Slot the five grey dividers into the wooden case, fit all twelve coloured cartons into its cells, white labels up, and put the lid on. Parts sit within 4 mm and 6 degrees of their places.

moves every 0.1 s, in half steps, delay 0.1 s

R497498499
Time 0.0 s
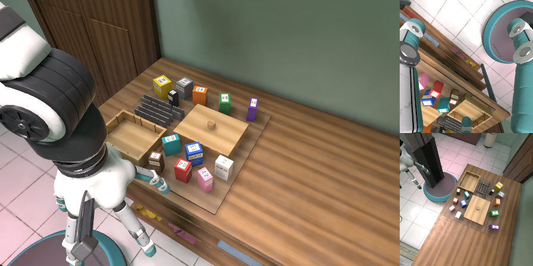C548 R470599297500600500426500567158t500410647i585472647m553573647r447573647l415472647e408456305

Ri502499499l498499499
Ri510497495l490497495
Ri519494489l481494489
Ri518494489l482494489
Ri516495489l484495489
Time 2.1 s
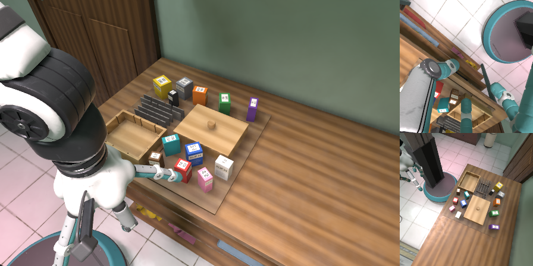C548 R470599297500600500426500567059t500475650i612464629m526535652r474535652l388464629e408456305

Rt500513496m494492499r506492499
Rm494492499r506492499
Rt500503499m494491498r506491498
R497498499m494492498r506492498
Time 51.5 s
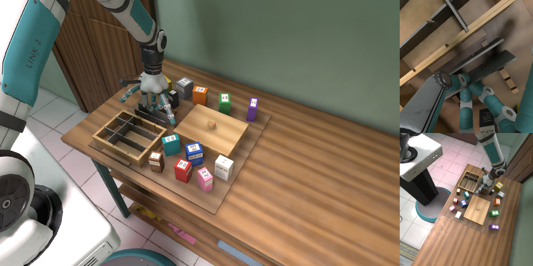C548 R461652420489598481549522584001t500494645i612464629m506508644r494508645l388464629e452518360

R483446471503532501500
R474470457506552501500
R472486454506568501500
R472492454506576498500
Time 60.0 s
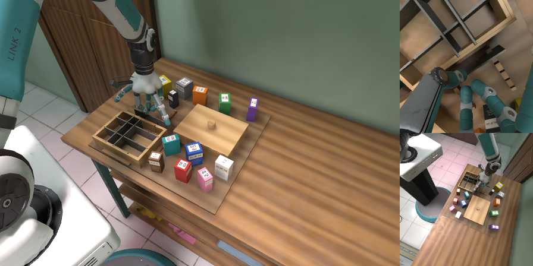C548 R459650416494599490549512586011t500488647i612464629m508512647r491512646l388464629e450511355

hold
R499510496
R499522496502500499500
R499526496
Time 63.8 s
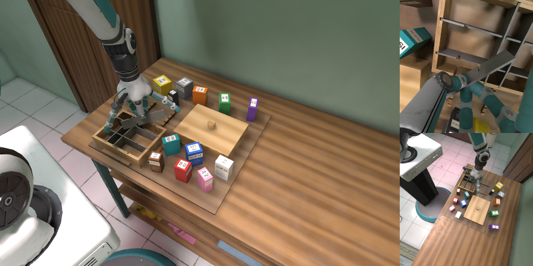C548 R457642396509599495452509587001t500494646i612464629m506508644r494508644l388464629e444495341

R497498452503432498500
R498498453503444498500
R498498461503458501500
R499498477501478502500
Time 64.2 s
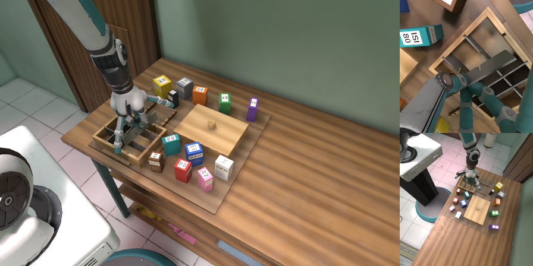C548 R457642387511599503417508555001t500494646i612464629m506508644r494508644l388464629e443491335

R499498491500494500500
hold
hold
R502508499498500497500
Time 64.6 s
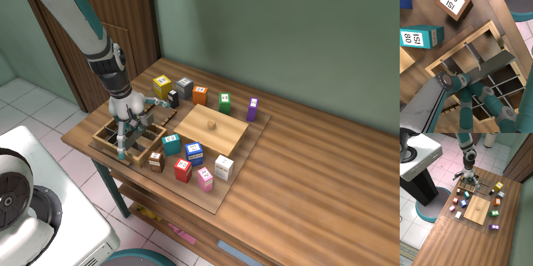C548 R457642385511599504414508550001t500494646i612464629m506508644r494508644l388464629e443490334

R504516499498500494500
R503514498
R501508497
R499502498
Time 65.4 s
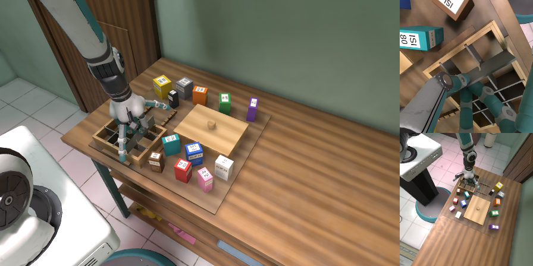C548 R456645386514599502415510551001t500494646i612464629m506507644r494508644l388464629e442493338

R501506497498498501500
R502506496497496502500
R502506496
R504502495498500501500
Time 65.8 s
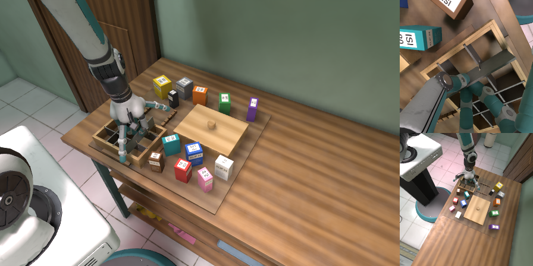C548 R456647386513599501413510549001t500494646i612464629m506508644r494508644l388464629e443494340

R504500495498504501500
R504500495498504501500
R504500495498504501500
R502498496498502501500
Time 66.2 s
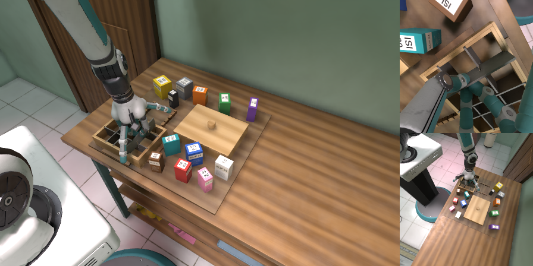C548 R457648385512599500415510551001t500494646i612464629m506508644r494508644l388464629e444494340

R499500498498498501500
R497500499498496501500
R497500502498494501500
R498500501497498502500
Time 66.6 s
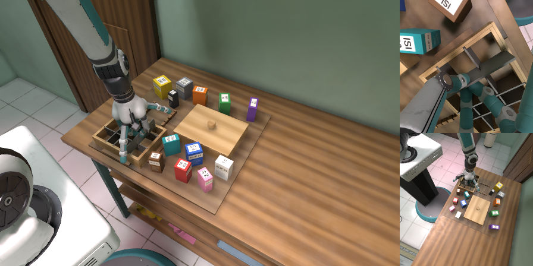C548 R457648385511599498414510550001t500494646i612464629m506508644r494508644l388464629e444495341

R502500499497502502500
hold
R502498499
hold
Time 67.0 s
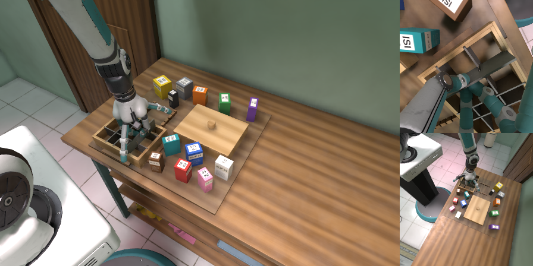C548 R457648386510599496414510549001t500494646i612464629m506508644r494508644l388464629e444495341

hold
R501506497498500501500
R501516497
R501520497
R501520497
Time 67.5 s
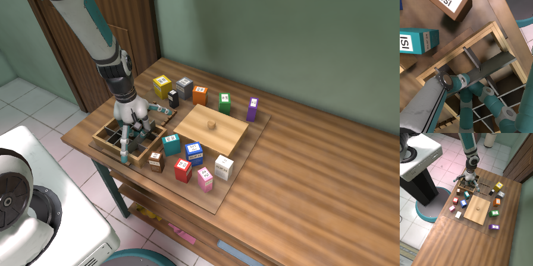C548 R457651386509599495414510549001t500494646i612464629m506508644r494508644l388464629e445498344

R499520496
R498520497
R499514498
R501508497
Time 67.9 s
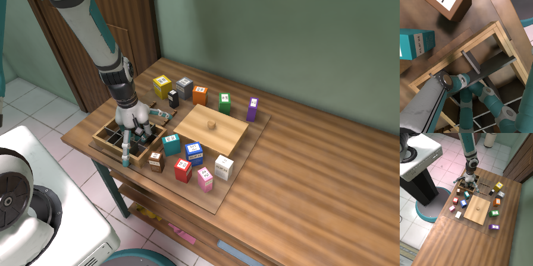C548 R457655386509599495414510549001t500494646i612464629m506508644r494508644l388464629e445500347

hold
hold
Rt500502497
Rt500503496
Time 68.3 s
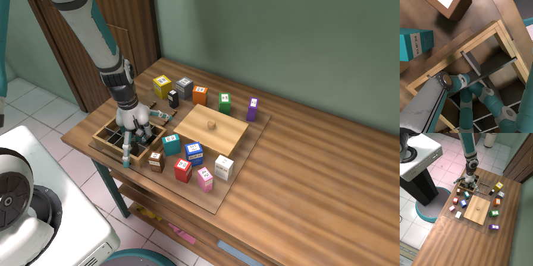C548 R457656386509599496414510550001t500494646i612464629m506508644r494508644l388464629e445501347

Rt500496498m503504500r497504500
Rt500496498m502505500
Rt500496498r498505500
Rt500498500m502505500r499504500
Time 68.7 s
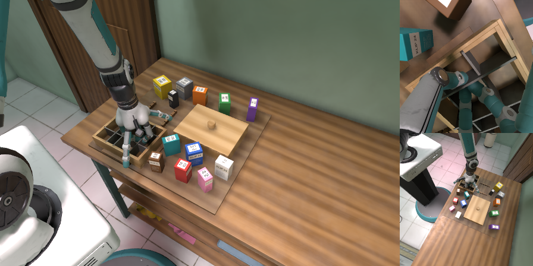C548 R457656386509599496414510549006t500489644i612464629m505508642r491510644l388464629e445501347

Rt500501502m503505500
Rm504504500
Rm507504502r500501500
Rt500501500m510505504
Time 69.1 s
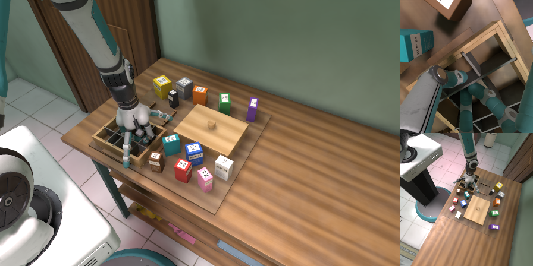C548 R457656386509599496414510550009t500489646i612464629m505510640r490512644l388464629e445501347

Rt500501500m512506505
Rm513505505
hold
hold
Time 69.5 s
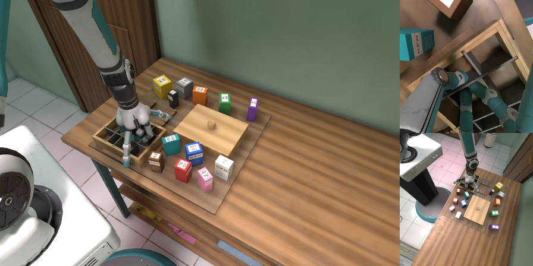C548 R457656386509600496414510550010t500490646i612464629m509511641r491513644l388464629e445501347

hold
R502474492499500498500t500489501i500500501m504507506r497504503l500500501
R506450487499506498500t500486501m507511507r495507503
R528442474501524502500t500484500i501500500m505512504r494509502l499500500
R552448458499546506500t500487500m505509500r493510501
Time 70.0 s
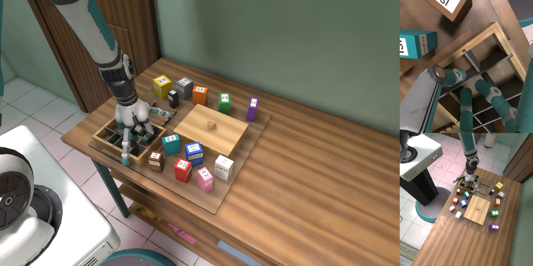C548 R458649384509599495416510553027t500480647i613464629m514519647r487517646l387464629e446495340

R562462452500562507500t500488500m505508499r493510500
R560478453500572507500t500491500m504506499
R556490453500576507500
R554494455502578506500
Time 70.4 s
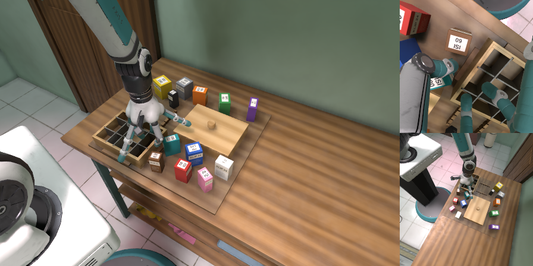C548 R472642373499600493457506590052t500466646i613464629m520528647r480527646l387464629e454491332

R554496455504578507500
R556498453504576507500
R556498451505572504500
R556498451505566504500
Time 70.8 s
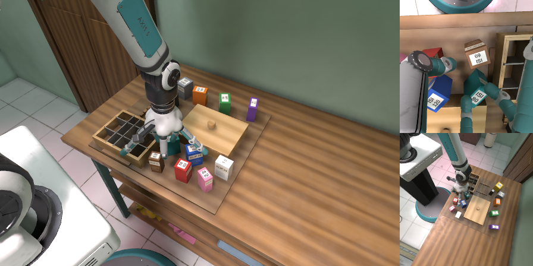C548 R484642364492600499513502599054t500465646i613464629m521529647r480528646l387464629e463489325

R549498455504552502500
R542500465503538501500
R524500479502520499500
hold
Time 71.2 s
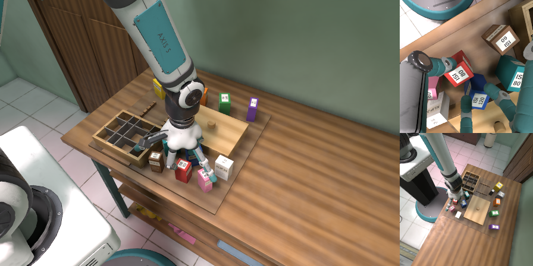C548 R493642357491599504541500591054t500465646i613464629m521529647r480528646l387464629e468489320

hold
hold
R498508497t500501500m499498500r500499500
R498520497t500504500m497496500r502497500
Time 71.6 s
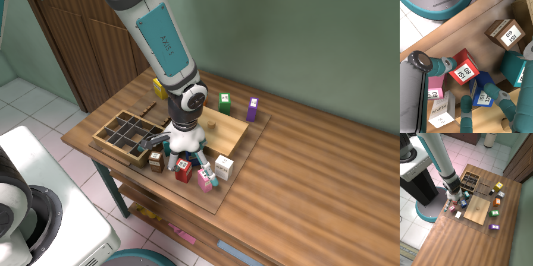C548 R493642357491600504542500591054t500465646i613464629m521529647r480528646l387464629e468489321

R499528498m497496500
R499528498t500504500m497496500r503497500
R499522498t500504500m497496500r503497500
R501514497t500504500m497496500r503497500
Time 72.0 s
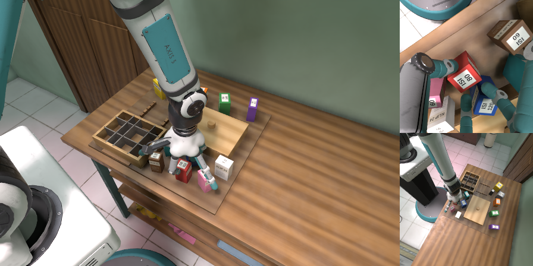C548 R493648357491600504542500591045t500469646i613464629m518525647r482525646l387464629e471493325

R501506497t500504500m497496500r502497500
R501502497500500500500t500504500m497496500r502496500
Rt500504500m497495499r502496500
R499498498t500499500m500499499r501499500
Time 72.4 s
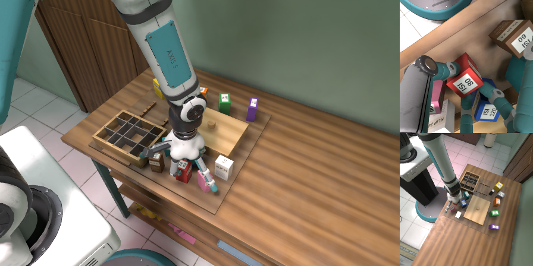C548 R493650357491600504542500591036t500474647i613464629m515521647r484522647l387464629e472494325

Rt500503498i499500501m498497498r501498499l501500501
R501496497t500506497i497501503m497495498r502496498l503501503
R501478497t500510496i493502506m496493497r503495497l507502506
R497456499500502500500i492502506l508502506
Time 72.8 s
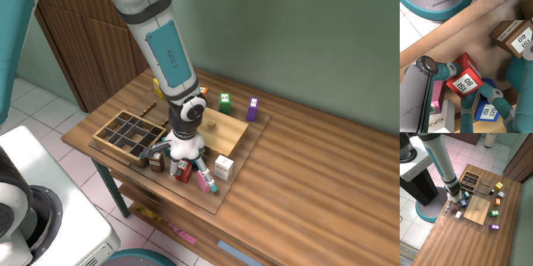C548 R493647357491600504542500591034t500475646i609465633m514520646r485521646l391465633e471492324

R483432504500512500500i493502506r503495498l507502506
R471420510500526500500i494502505r503495498l506502505
R455430515500548500500i494502504l506502504
R444450520501566502500m497493497
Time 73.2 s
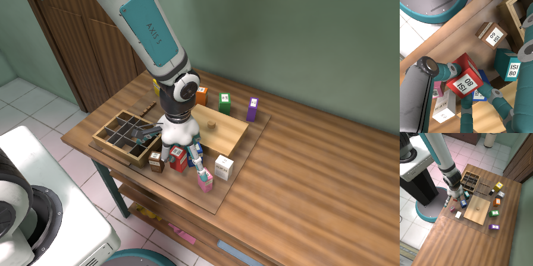C548 R485632360493600506565500576034t500475646i601467639m514520646r486521646l399467639e459484315

R445466522501574502500
R449478522501574502500i495502503l505502503
R454486518500574500500i493502504r502494498l507502504
R456488517500572500500
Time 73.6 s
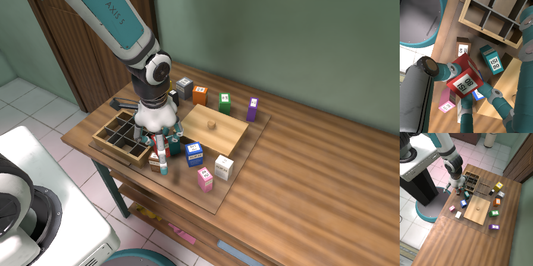C548 R475628364497600509593500537034t500475646i596469642m514520646r486521646l404469642e450480311

R456490517501570502500
R457494514501568502500i496501502l504501502
R458494516501566502500
R454494518501562502500
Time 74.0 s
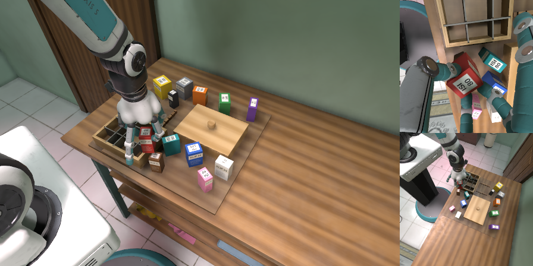C548 R466627369502600509599500487033t500475646i591470645m514520646r486520646l409470645e445480310

R454496518501558502500
R458504516502548499500
R464512514500536500500
R478510507501520502500
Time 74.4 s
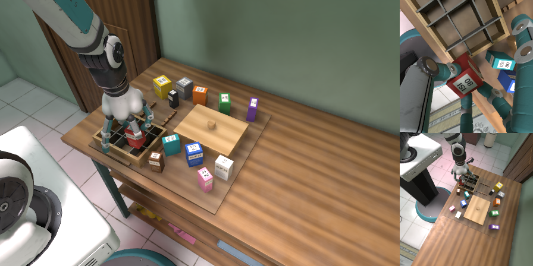C548 R457628373505600508588499453033t500475646i590471645m514520646r486520646l410471645e442480313

hold
Ri499501500m498492497r502494497l501501500
hold
R501502497499500503500
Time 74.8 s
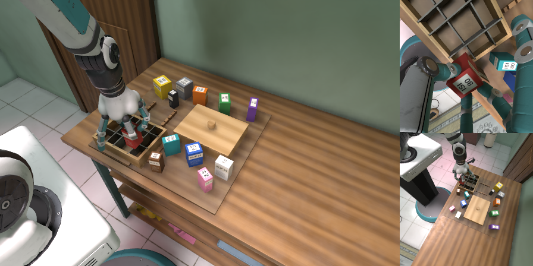C548 R456629373505599509587500450033t500474646i589471645m514519646r486520646l411471645e442480314

R506520498498502511500
R512538499496504519500
R514538500497504517500
R509526499499502510500
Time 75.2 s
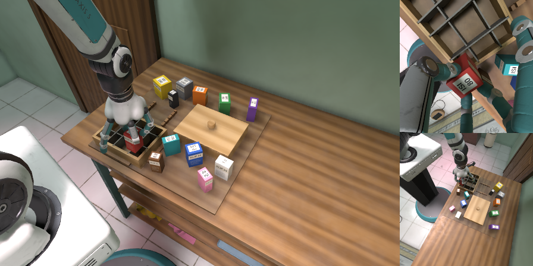C548 R457635373495600506585508448033t500474646i589472645m514519646r486520646l411471645e447484322

R503516498
R501512497
R504506499500500500500
R506502498499500498500
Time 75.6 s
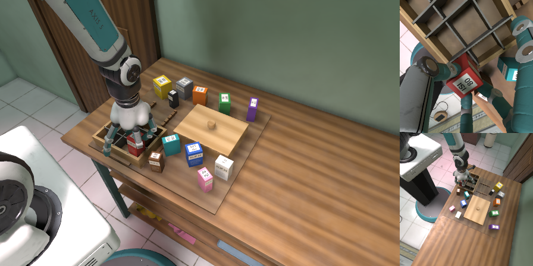C548 R458639373493600506585509448033t500474646i589472645m514519646r486520646l411471645e448486325

R501504497500500493500m498493497r501494498
R492508496503500486500
R487510492503500483500
R487512494504500485500
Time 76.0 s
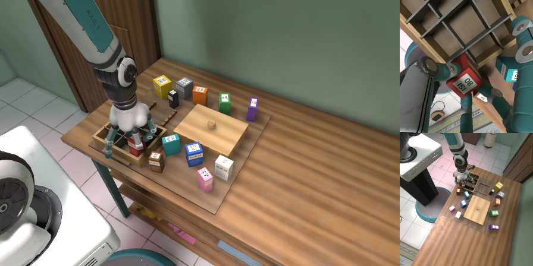C548 R457640373501600507586503448033t500474646i589472645m514519646r485520646l411471645e446486326

R491522497
R496528498501500497500
R501526497
R501520497
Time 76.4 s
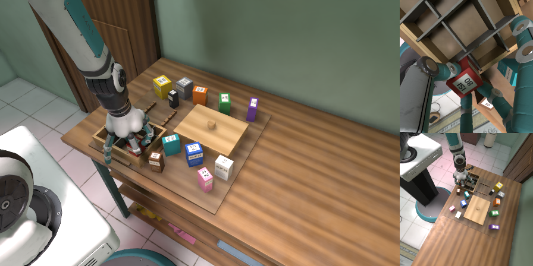C548 R456646373505600508586500448033t500474646i589472645m514519646r485520646l411471645e445489331

R501512497
R501506497
hold
hold
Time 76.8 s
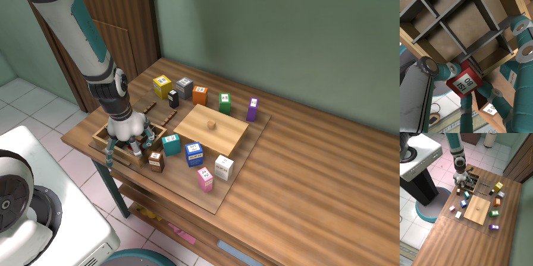C548 R456648373505600508586500448033t500474646i589472645m514519646r485520646l411471645e446490334

Rt500509496m499493498r501494498
hold
Rt500507497m499495498r501496498
R501500497t500502499m500498499r500498499
Rt500499500m500500499r499500500
